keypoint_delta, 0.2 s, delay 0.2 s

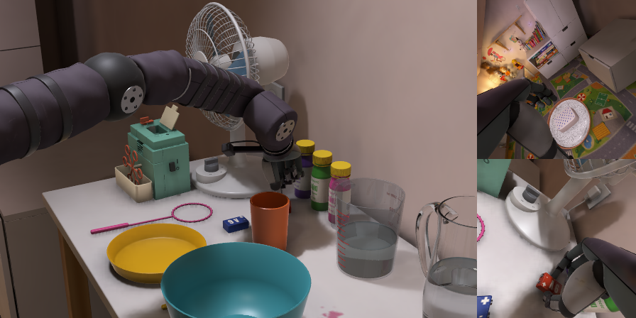R 74 681 1357, 14 99 -1, 6 0 100, 9, tips 15 24 139, 16 60 140, 7 35 73, -9 33 63, -22 32 57. L -791 357 1160, 0 100 0, 45 0 -89, 114, tips 15 24 137, 21 -109 141, 4 -109 141, -13 -110 136, -28 -111 118. Camera 1421, -1 40 92, 100 2 0

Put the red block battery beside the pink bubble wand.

R498492499501499510499499492t501510498i501491497m500501494r500501497l500501496 L500500500500500500500500500
